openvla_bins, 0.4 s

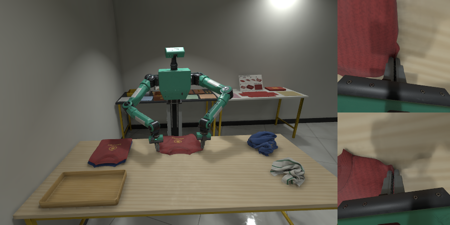R -89 300 1451, 12 93 34, -99 12 2, 4. L 275 280 1469, -3 94 34, 100 2 4, 3. Base. Camera 797, -3 -94 -35

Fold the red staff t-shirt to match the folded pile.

126 100 111 128 128 128 3 128 101 108 128 128 128 0 128 128 128
